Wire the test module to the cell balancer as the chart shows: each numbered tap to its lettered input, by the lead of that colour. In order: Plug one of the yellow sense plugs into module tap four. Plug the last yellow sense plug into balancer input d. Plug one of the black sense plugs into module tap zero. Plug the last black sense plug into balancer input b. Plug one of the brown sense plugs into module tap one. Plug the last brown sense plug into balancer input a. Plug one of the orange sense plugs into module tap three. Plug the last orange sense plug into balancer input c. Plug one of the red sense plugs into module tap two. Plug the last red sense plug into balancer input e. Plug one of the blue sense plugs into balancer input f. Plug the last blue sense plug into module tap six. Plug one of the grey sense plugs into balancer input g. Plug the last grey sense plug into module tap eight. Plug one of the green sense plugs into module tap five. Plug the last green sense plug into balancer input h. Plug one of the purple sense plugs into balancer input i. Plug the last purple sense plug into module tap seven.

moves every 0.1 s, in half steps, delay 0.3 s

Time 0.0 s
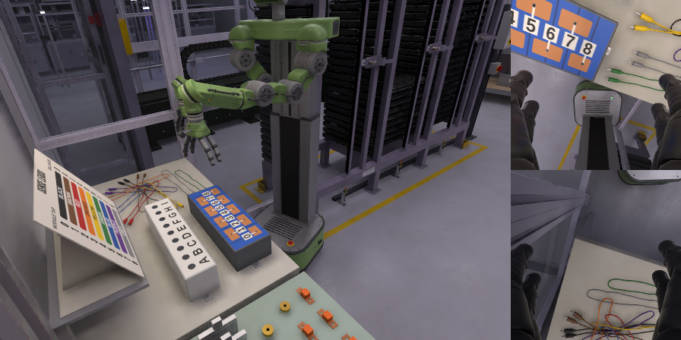C529 R397649634500600500581500441126t518426647i518574647m482574647r482426647e465613659 L437629512500600500419500559126t518574647i518426647m482426647r482574647e497582559

R503498501 L504498502
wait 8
L506498498
R503498498503498505500t500506500i500494500m500494500r500506500 L516498484500496500500
R501498494508496509500t500512500i500489500m500489500r500511500 L531498467500492500500
R492498491519494516500t500511500i500489500m500489500r500511500 L561500436500484500500
R478496489527494525500t500509499i500490499m500490499r500510499 L592500408500476500500
R463488482535490537500t500506500i500489500m500489500r500511500 L621500387500468500500
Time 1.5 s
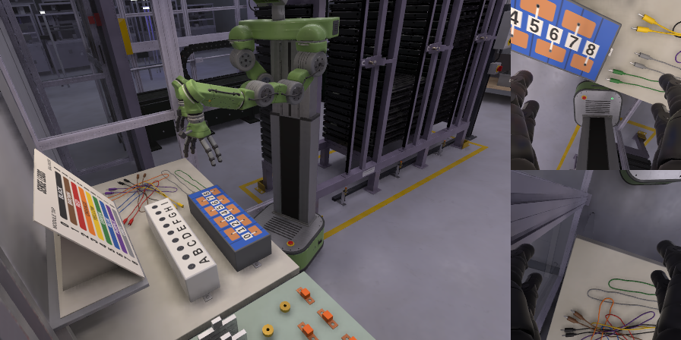C529 R397649633497600503582504442119t518433647i518567647m482567647r482433647e465614659 L440629509500600500418500557126t518574647i518426647m482426647r482574647e498582557

R450474476541488545500t500505500i500489500m500489500r500511500 L640498382498466501500
R441456468542486551500t500505500i500488500m500488500r500512500 L656502388498464501500
R437440458540484555500t500507500i500489498m500489498r500511498 L665506401500464500500
R436424447537482557500t500508500i500489493m500489493r500511493 L675514418500462500500
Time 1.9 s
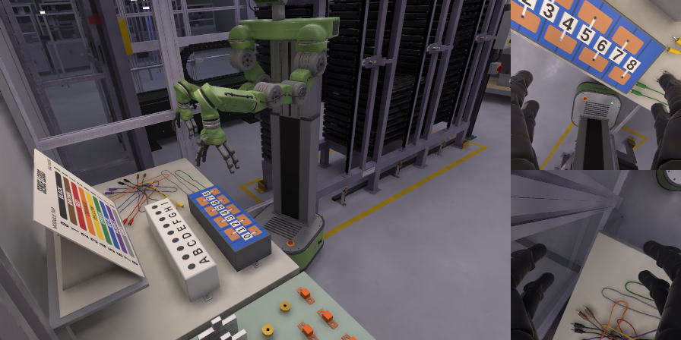C529 R390647631478595522581530450097t518442647i518556647m482556647r482444647e465617656 L458629490500600500409500541126t518574647i518426647m482426647r482574647e506582549

R435414441534480559500t500508500i500488487m500488487r500512487 L680520434499464498500
R435402438532478561500t500509497i500488486m500488486r500512486 L684526453499464498500
R435394438530476562500t500509494i500489491m500489491r500511491 L685532469499464498500
R437386434528472561500t500509490i500489496m500489496r500511496 L688542487501464497500
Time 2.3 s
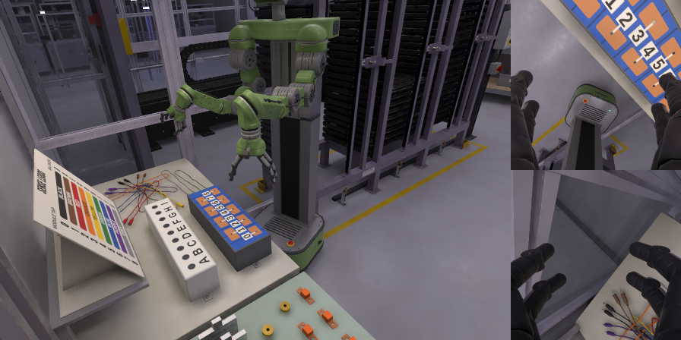C529 R374631620438566542563574476070t518452647i518538640m482538640r482462640e461621646 L498632468499600500401499513126t518574647i518426647m482426647r482574647e528586538

R444382429525470561500t500511487i500490499m500490499r500510499 L685546504501464497500
R456378419522466560500t500511490i500488499m500488499r500512499 L685552521501462497500
R471380408523464557500t500509495i500494500m500494500r500506500 L679556537499464498500
R487384397523460557500t500507498i500495500m500495500r500505500 L673562553500464500500
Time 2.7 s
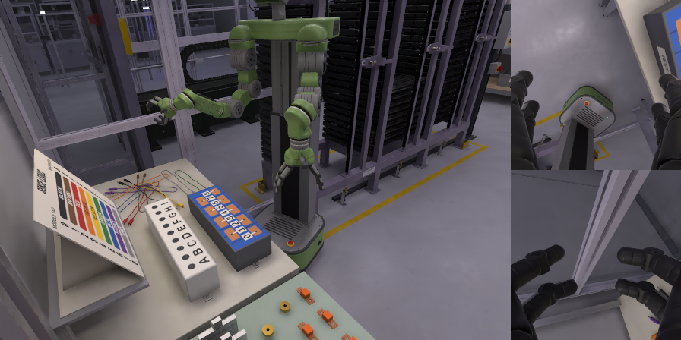C529 R360607606411525538528596502044t518465636i518525631m482525631r482475631e458622639 L536640464499600500401499486126t518574647i518426647m482426647r482574647e547594539

R500390388523458555500t500507499 L665564566502464499500
R516398379522456553500t500506500e496498483 L657568579501464497500
R530404375522454550500t500505500 L649572589501464497500
R544418370525452546500t500505500 L637574600502464499500
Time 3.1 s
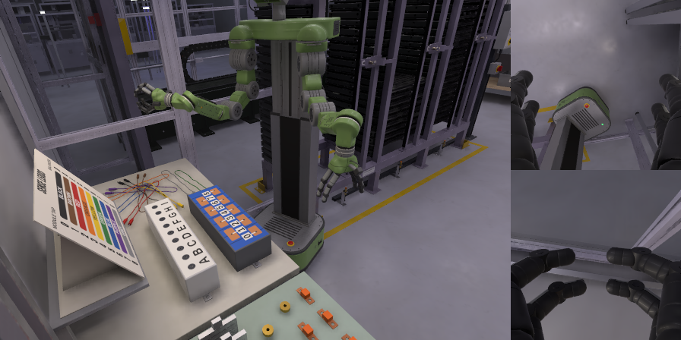C529 R356585587402489518492598518027t518475631i518518631m482518631r482482631e457623635 L569651472499600499407499464126t518574647i518426647m482426647r482574647e560604546

R557430368526450545500t500502499i500497499m500497499r500503499 L627576609502462499500
R569448367528448541500t500506497i500490495m500490495r500510495 L615578617501462497500
R578462371529448538500t500501499i500498499m500498499r500502499 L604578623501464497500
R584478379531448534500t500501501i500503501m500503501r500497501 L590578627502464499500
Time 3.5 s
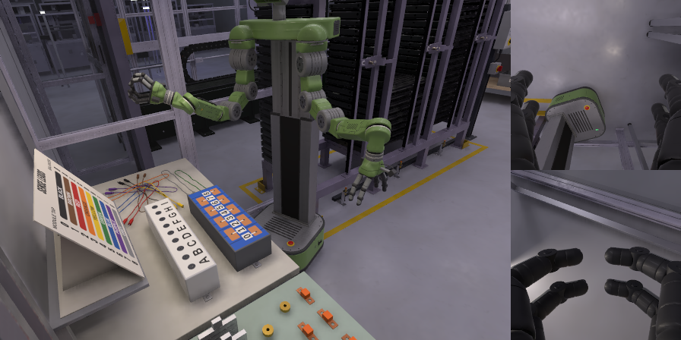C529 R364565559412456483454585525019t518482631i518516631m482516631r482484631e456622631 L599666490499600500419499441126t518574647i518426647m482426647r482574647e572615560

R587494387534450532500 L581578631502464499500
R589512400538450530500 L569580635502464499500
R587528411540450526500 L556578634502464499500
R584544428543452524500 L544576635501464497500
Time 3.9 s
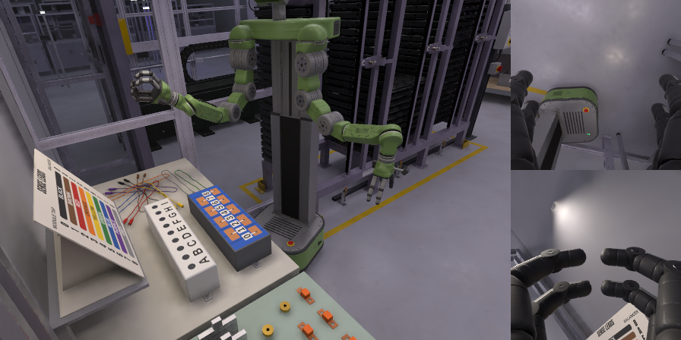C529 R381558530437444446426564519014t518484630i518514630m482514630r482486630e456622627 L620683516499600499438499421126t518574647i518426647m482426647r482574647e576626576

R580558443545456523500 L535572631501464497500
R573574462548458520500 L523570625502466499500
R566584476550460516500 L512568613502470499500
R558596492553462517500 L500564595502474499500
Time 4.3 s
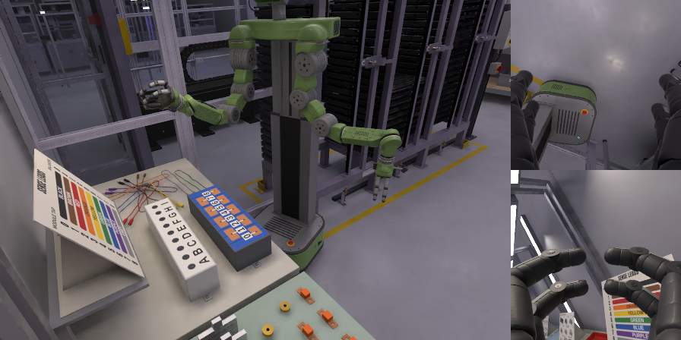C529 R400565511470456416411546508016t518484631i518516630m482516630r482484630e454625625 L632699543499600499461499408126t518574647i518426647m482426647r482574647e573634591

R548606506555466516500 L487560577502480499500
R535614522558472514500 L480556555501486497500
R523616537561474514500 L474550540501492497500
R513620554562478513500 L472544527
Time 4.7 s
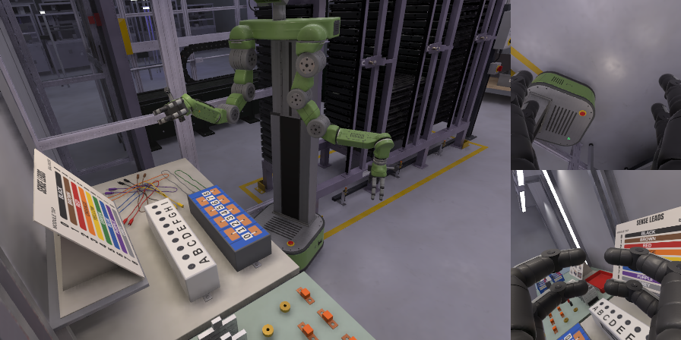C529 R416587506501492400405532496016t518484631i518516630m482516630r482484630e453625627 L633714567499600499482499402126t518574647i518426647m482426647r482574647e566639601

R503620568563482515500 L474538518
R492620581563486515500 L478532510
R482614590565490516500 L481526508
R470608601566494518500e494492509 L486518507
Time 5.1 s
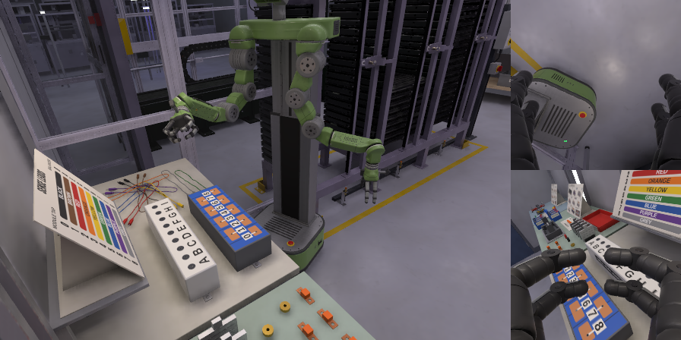C529 R420614515515534407403525494016t518484631i518516630m482516630r482484630e453623631 L628724573500600499486499401126t518574647i518426647m482426647r482574647e560641603

R462598607566498518500e493494505 L492510506
R457582607561500518500
R457566603556502517500
R461548588547504516500
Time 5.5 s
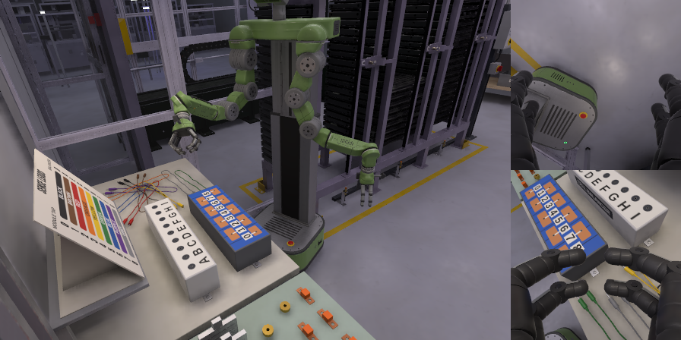C529 R416635533513568428401517498016t518484631i518516630m482516630r482484630e453622633 L625728574500600500486500401126t518574647i518426647m482426647r482574647e559641604

R468532570538504513500
R478518549527504511500
R487510531516502506500
R494506516508500504500
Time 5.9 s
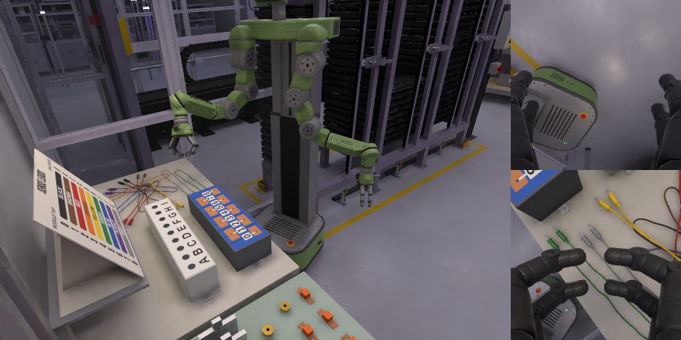C529 R408648552503590457400505504016t518484631i518516630m482516630r482484630e452621634 L625728574500600500486500401126t518574647i518426647m482426647r482574647e558642604

hold
hold
R501498502
hold
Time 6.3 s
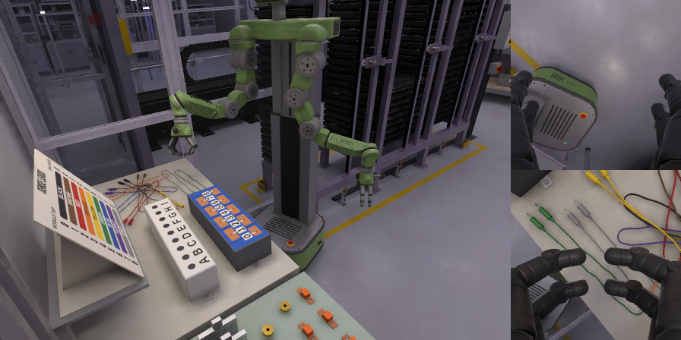C529 R405650558498594466400500505016t518484631i518516630m482516630r482484630e452620634 L625728574500600500486500401126t518574647i518426647m482426647r482574647e558642604

hold
L499500503
hold
hold
R501498504
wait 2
R501498502 B503500499
B512500498
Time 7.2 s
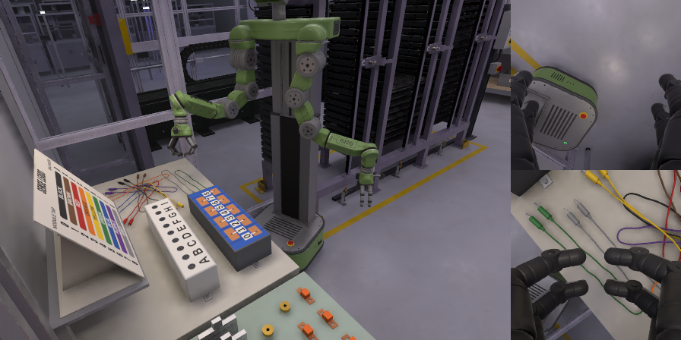C529 R405650558498594466400500505016t518484631i518516630m482516630r482484630e453620634 L625728574500600500486500401126t518574647i518426647m482426647r482574647e558642604

B524501495
B536501492
B546501490
B552501489
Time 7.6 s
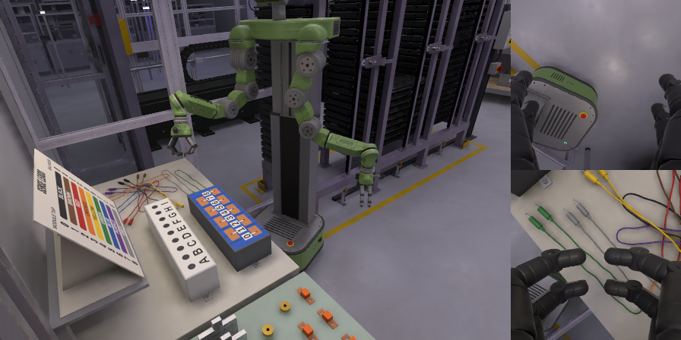C529 R405650558498594466400500505016t518484631i518516630m482516630r482484630e451620633 L624728573500600499485499401126t518574647i518426647m482426647r482574647e557642603

B554501489
B553501489
B548501490
B539501492
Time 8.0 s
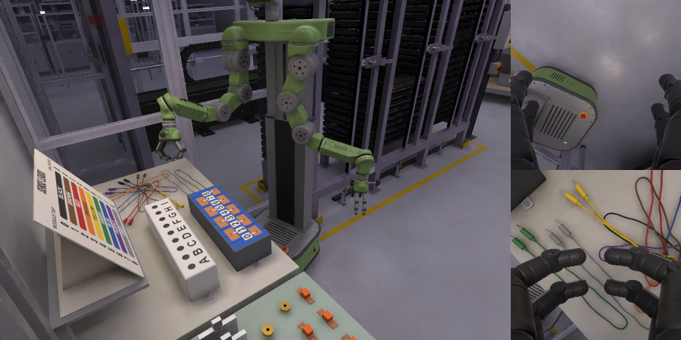C529 R390650544497594466400500509016t518484631i518516630m482516630r482484630e438620617 L610728553500600500482500402126t518574647i518426647m482426647r482574647e542642583

B528501494
B516500496
hold
hold
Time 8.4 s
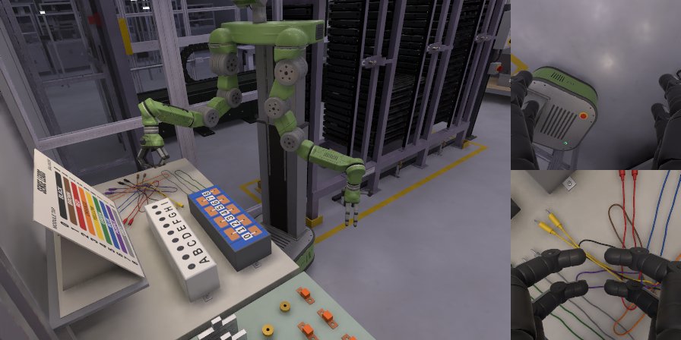C529 R377651533496594466401500511016t518484631i518516630m482516630r482484630e429620607 L597728537500600500480500402126t518574647i518426647m482426647r482574647e532642571

hold
hold
hold
hold
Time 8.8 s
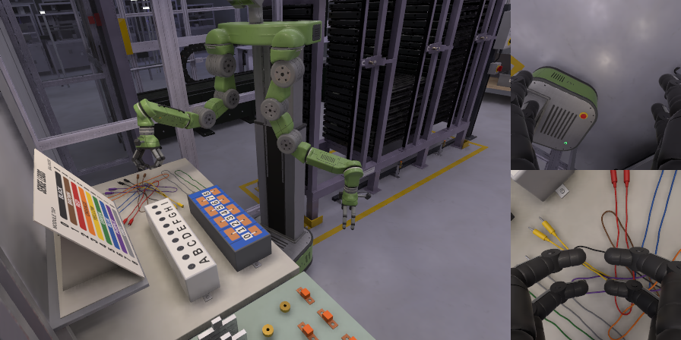C529 R374650531496594466401500512016t518484631i518516630m482516630r482484630e426620605 L594728533500600500479500402126t518574647i518426647m482426647r482574647e529642567

hold
hold
hold
hold
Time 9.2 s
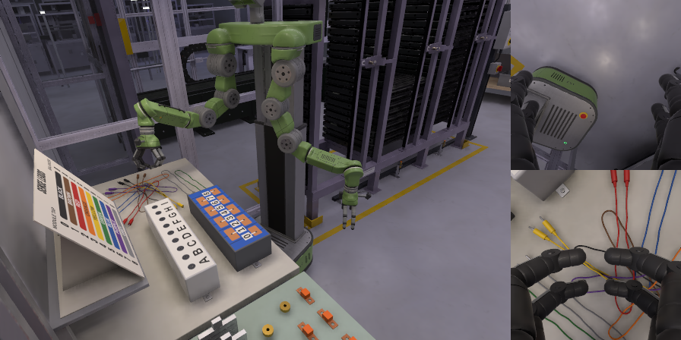C529 R374650531496594466401500512016t518484631i518516630m482516630r482484630e426620604 L594728533500600500479500402126t518574647i518426647m482426647r482574647e529642568

R502504503500494500500
R506512508500488500500
R520538518500480500500
R538564530500476500500
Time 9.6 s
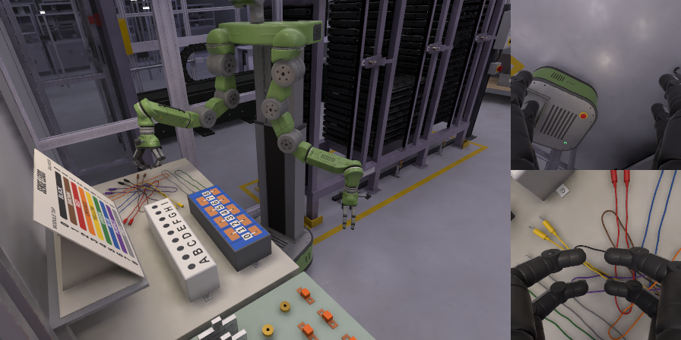C529 R374650531496594466401500511016t518484631i518516630m482516630r482484630e426620604 L594728533500600500479500402126t518574647i518426647m482426647r482574647e529642568

R553586539500474500500
R559594540499474498500
R557594536499478498500
R549582529500486500500
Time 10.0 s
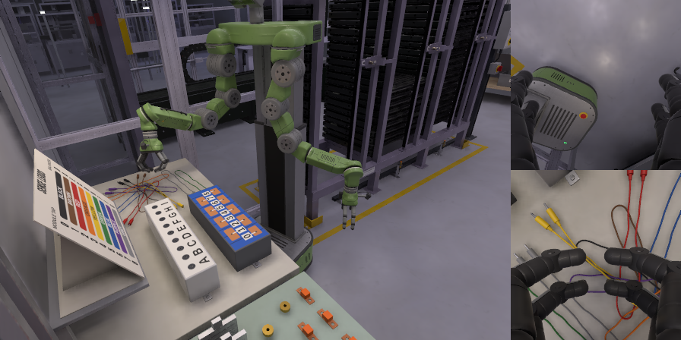C529 R380660535501594466400500497016t518484631i518516630m482516630r482484630e432626611 L594728533500600500479500402126t518574647i518426647m482426647r482574647e529642568

R534560521500492500500
R521538512
R509516506
hold
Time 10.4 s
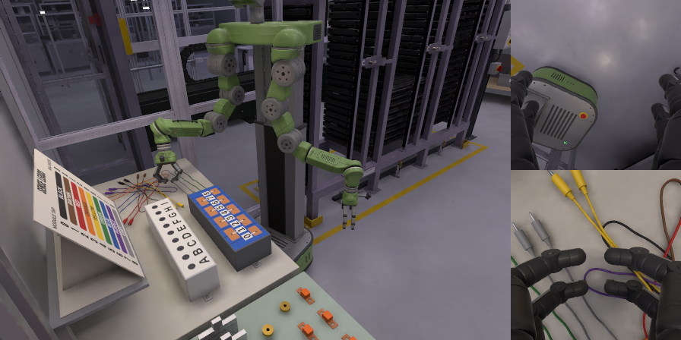C529 R390677541505594466401500484016t518484631i518516630m482516630r482484630e438632617 L594728533500600500479500402126t518574647i518426647m482426647r482574647e529642568

hold
hold
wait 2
R498500501
hold
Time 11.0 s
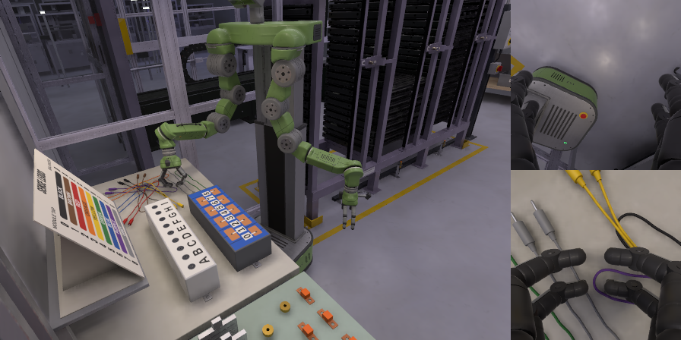C529 R393682543506594466402500482016t518484631i518516630m482516630r482484630e441634620 L594728533500600500479500402126t518574647i518426647m482426647r482574647e529642568

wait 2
R501500502
R501506502
R503510501
R504510502
R504510502
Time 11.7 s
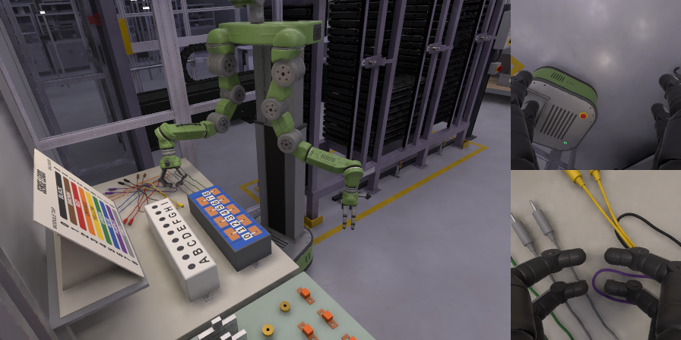C529 R392682543506594466402500482016t518484631i518516630m482516630r482484630e441634620 L594728533500600500479500402126t518574647i518426647m482426647r482574647e529642568

R502512503
R501512502
R501510502
R501510502
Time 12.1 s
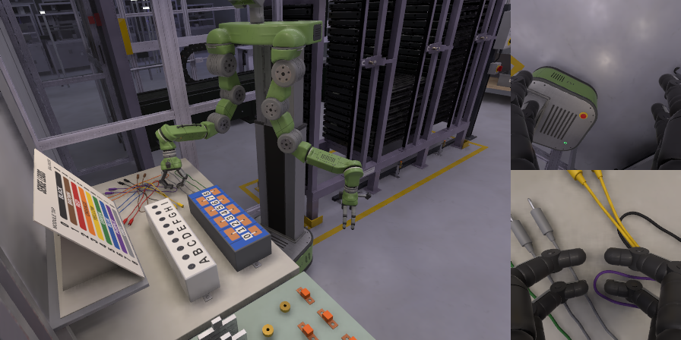C529 R393684543506594466402500482016t518484631i518516630m482516630r482484630e441635620 L594728533500600500479500402126t518574647i518426647m482426647r482574647e529642568

R501512502
R501512502
R499512503
R498510501
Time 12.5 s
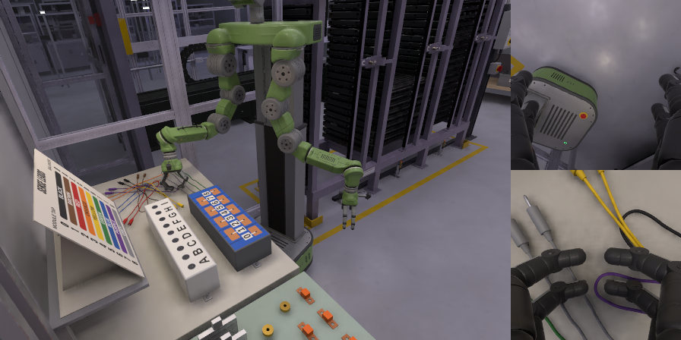C529 R393687543506594466402500482016t518484631i518516630m482516630r482484630e441635620 L594728533500600500479500402126t518574647i518426647m482426647r482574647e529642568

R500510500
R501512502
R502514503
R501498502
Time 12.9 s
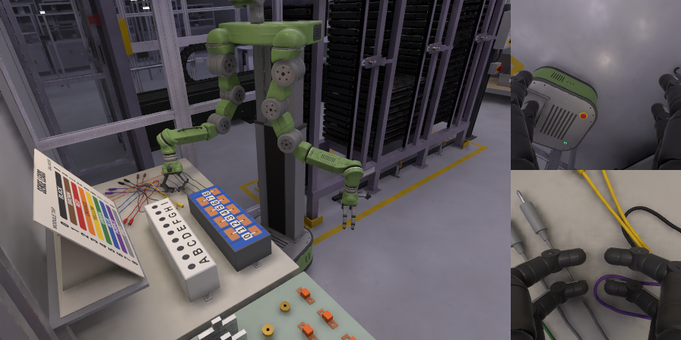C529 R393689543506594466402500482016t518484631i518516630m482516630r482484630e441636620 L594728533500600500479500402126t518574647i518426647m482426647r482574647e529642568

Rm500500502r500500502
R498500501
hold
hold
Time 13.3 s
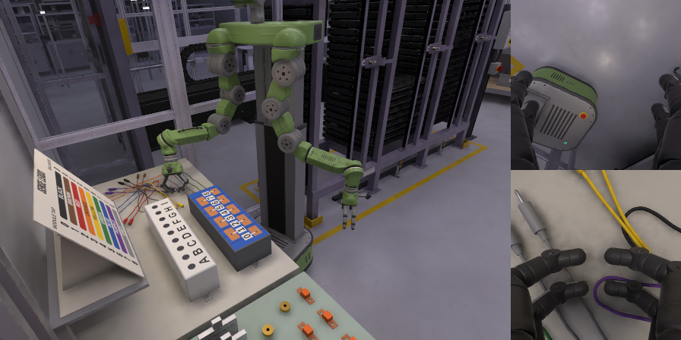C529 R393690543506594467402500482016t518484631i518516630m482516630r482484629e441636620 L594728533500600500479500402126t518574647i518426647m482426647r482574647e529642568

Rm500501500
hold
hold
R502502503
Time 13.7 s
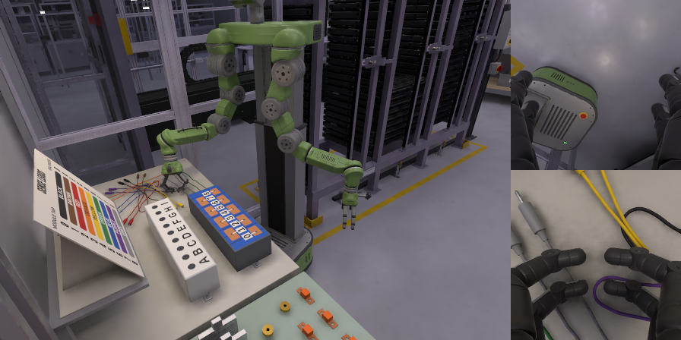C529 R393689543506594466402500482016t518484631i518516630m482515631r482484631e441636620 L594728533500600500479500402126t518574647i518426647m482426647r482574647e529642568

hold
hold
R501504504498500501500r500499501
hold
Rt500505500i500495500m500495500r500505500
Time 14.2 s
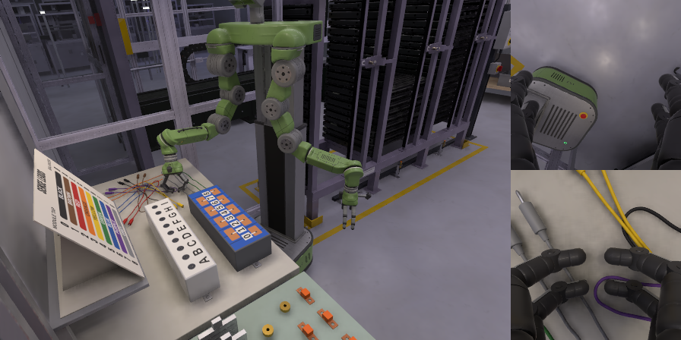C529 R393689543506594466402500482016t518484631i518516630m482516630r482485630e441636620 L594728533500600500479500402126t518574647i518426647m482426647r482574647e529642568

hold
Rt500505500
Rt500504500i500495500m500496501r500504501
Rt500503500i500495500m500496501r500504501
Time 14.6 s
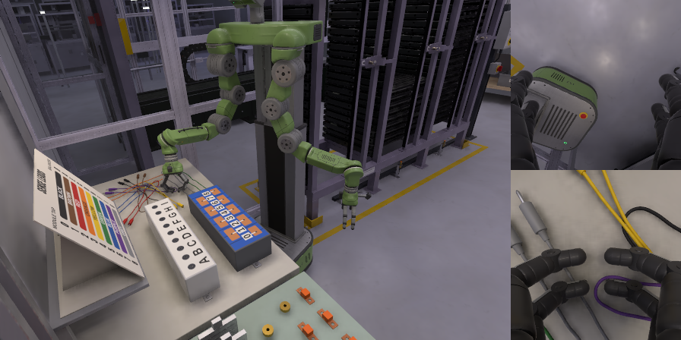C529 R393689543506594466402499482012t518486631i518514630m482514630r482487630e442636621 L594728533500600500479500402126t518574647i518426647m482426647r482574647e529642568

Rt500504500m500496501r500504501
Rt500504500i500495500m500495500r500505500
Rt500504500i500495500m500495500r500505500
Rt500504500i500495500m500495500r500505500
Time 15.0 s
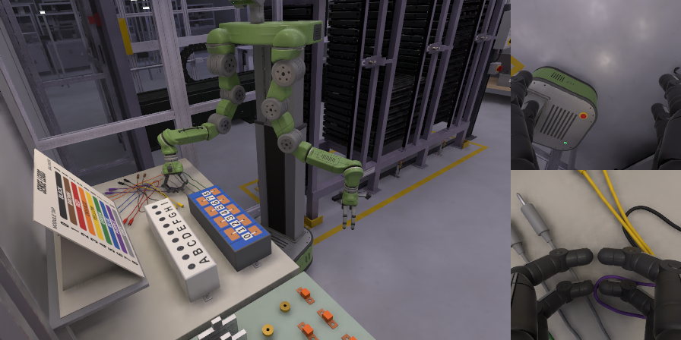C529 R393689543506594466402499482002t518491631i518509630m482510630r482490630e442636621 L594728533500600500479500402126t518574647i518426647m482426647r482574647e529642568

Rt500505499i500494499m500497499r500500499
Rt500506498m500499499r500500499
Rt500502497i500496497m500496498r500503498
R501504502t500504496i500492495m500493497r500507497
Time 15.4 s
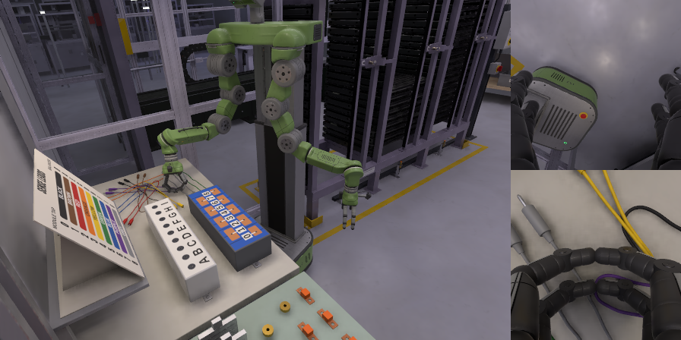C529 R393689543505594466402499482000t518494632i518506632m482507631r482493631e442636621 L594728533500600500479500402126t518574647i518426647m482426647r482574647e529642568

Rt500506495i500490493m500491496r500510496
hold
R501502502i500490494m500491495
R501496502i500490494m500490495r500510495
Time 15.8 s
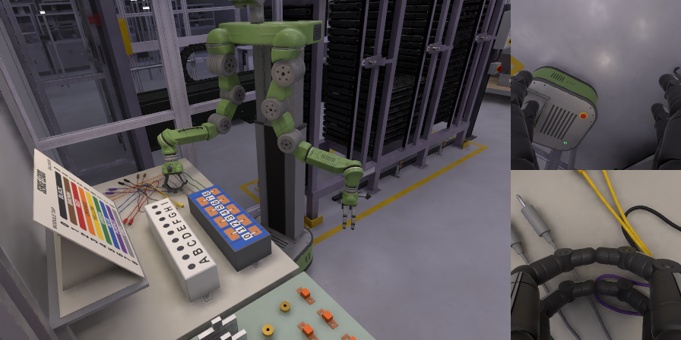C529 R393689543506594466402499482000t518494632i518506632m482507631r482492630e442636621 L594728533500600500479500402126t518574647i518426647m482426647r482574647e529642568

R499486503
R499470503498500501500m500490494
R498452501
R496436501
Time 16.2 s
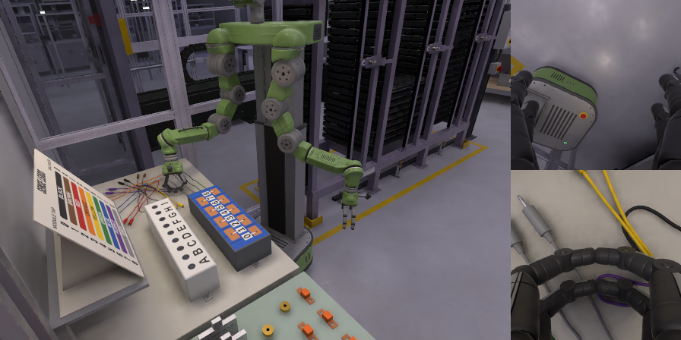C529 R393689543506594466402500482000t518494631i518505631m482507631r482494631e442636621 L594728533500600500479500402126t518574647i518426647m482426647r482574647e529642568

R492422503499500503500
R489412502499500506500
R487404502497502507500
R484400501495502511500
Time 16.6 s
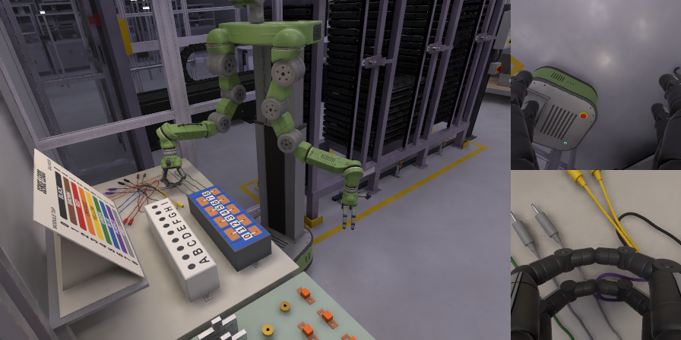C529 R393680543505594465402499483000t518494631i518505631m482507632r482494631e442634621 L594728533500600500479500402126t518574647i518426647m482426647r482574647e529642568

R481400501495502513500
R481400501493502515500
R478400503493504517500e490478490
R475402503492504520500e488482486
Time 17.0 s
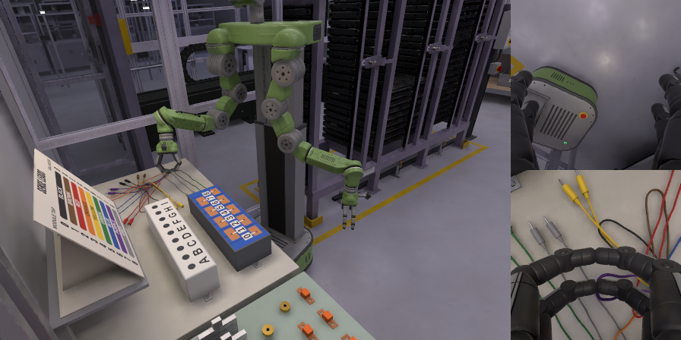C529 R390661543499593463402492484000t518494631i518505631m482507632r482494631e440628619 L594728533500600500479500402126t518574647i518426647m482426647r482574647e529642568

R472402502491504523500e488482486
R471402503490504524500e488482486
R468402503489506527500
R466404504490506528500
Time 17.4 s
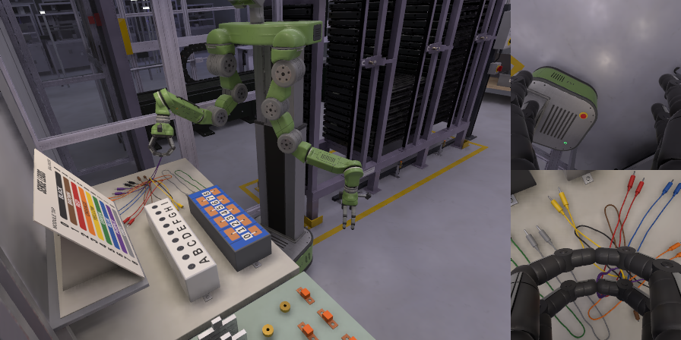C529 R385640543487590458403479487000t518494631i518505631m482507632r482494631e438624617 L594728533500600500479500402126t518574647i518426647m482426647r482574647e529642568

R463402503489506530500
R460406506487506531500
R457406505486506532500
R455408505486506532500
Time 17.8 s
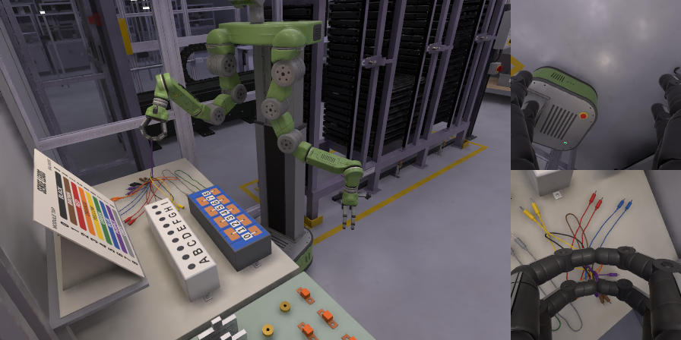C529 R377617543467581452409458493000t518494631i518505631m482507632r482494631e435619614 L594728533500600500479500402126t518574647i518426647m482426647r482574647e529642568

R452408504487506533500e472496473 Le500498500
R450410505488506532500
R449412504487506531500
R449418504488506528500
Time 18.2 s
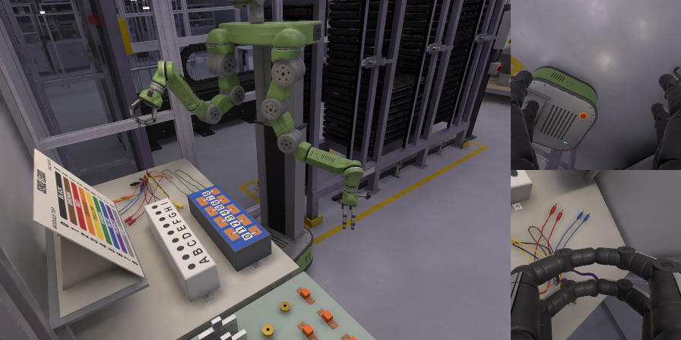C529 R368600544450569447419442500000t518494631i518505631m482507632r482494631e432618611 L594728533500600500479500402126t518574647i518426647m482426647r482574647e529642568

R452426504490506524500
R459440507492504520500
R467452506493502515500
R476468504495502511500
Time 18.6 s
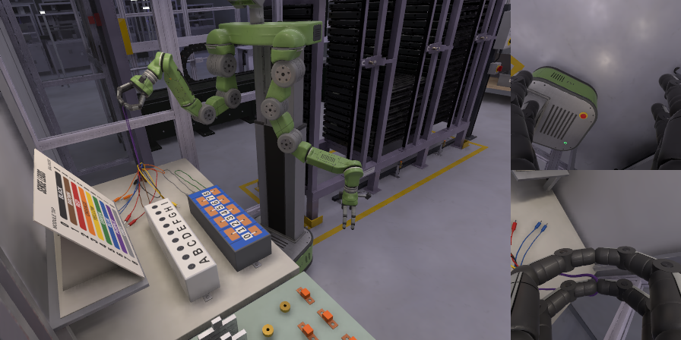C529 R357581544435552444433426509000t518494631i518505631m482507632r482494631e425615606 L594728533500600500479500402126t518574647i518426647m482426647r482574647e529641568

R486478505497502507500
R495490503
hold
hold
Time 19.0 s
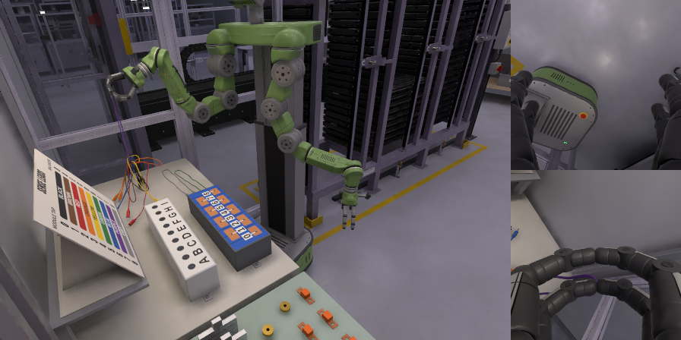C529 R349571544429542444442420514000t518494631i518505631m482507632r482494631e420613604 L594728533500600500479500402126t518574647i518426647m482426647r482574647e529641568

hold
hold
hold
hold
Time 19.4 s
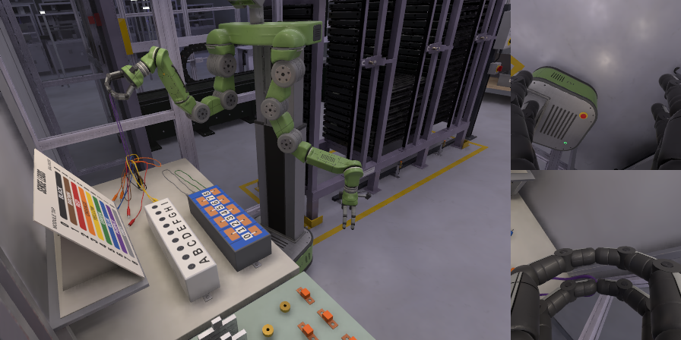C529 R348570545428541444443419514000t518494631i518505631m482507632r482494631e420612603 L594728533500600500479500402126t518574647i518426647m482426647r482574647e529641568

hold
R505502504 L509488492499504498500
R508508504 L516476477498510494500
R511516505 L518456451498518489500
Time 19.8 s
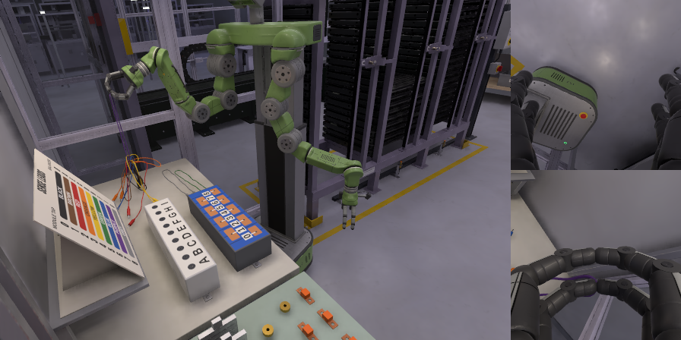C529 R348570544428541444443419514000t518494631i518505631m482507632r482494631e420612603 L594728533500600500479500402126t518574647i518426647m482426647r482574647e529641568

R516522506 L511436424497526485500
R522526507 L503414391492536478500
R526530509 L488400367490542475500
R526532509 L473386351487548475500
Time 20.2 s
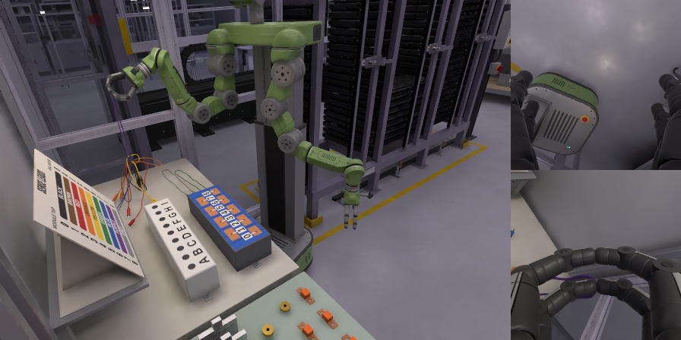C529 R350573545428541444443419514000t518494631i518505631m482507632r482494631e422615605 L597722526506600498470500405126t518574647i518426647m482426647r482574647e530640567

R526532509 L452380346485550479500
R526532509 L432380348482548481500
R526532509 L411380350480550482500
R525530507 L389384360479550483500
